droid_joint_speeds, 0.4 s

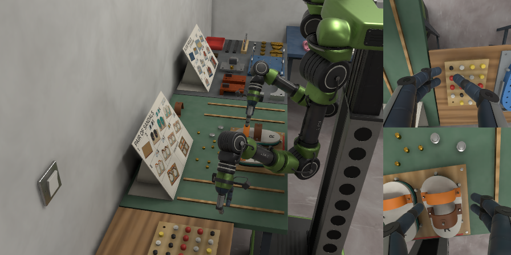R joints 7 -23 140 43 -109 100, 317 -175 120, 11 0 -99, -4 -100 -1, 89, tips 0 -54 145, 12 52 147, -12 52 147. L joints 32 -3 130 -29 -96 -143, 358 460 152, 0 0 -100, 16 99 0, 22, tips 0 20 145, 12 -19 147, -12 -19 147. Torso joints 638. Base. Camera 270 1445 1139, 16 -81 -56, -98 -19 0

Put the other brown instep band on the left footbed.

[0.15, 0.66, -0.71, -0.02, -0.01, -0.02, 0.29, 0.000, 0.000, 0.000, 0.000, 0.000, 0.000, 0.000, 0.000, 0.000, 0.00, 0.00, 0.00, 0.00, 0.00, 0.00, 0.83, 0.000, 0.000, 0.000, 0.000, 0.000, 0.000, 0.000, 0.000, 0.000, 0.000, 0.000, 0.000, 0.000]
